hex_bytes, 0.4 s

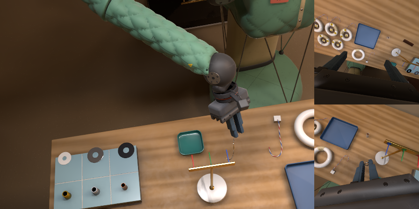R 103 985 448, 22 85 -47, -76 -15 -63, 13. L 383 790 342, 0 100 0, -98 0 -18, 110. Camera 2025, -12 87 49, 99 13 0

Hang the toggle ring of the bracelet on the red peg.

6CEA9E78E6A1939B0EE74804803803800800800000
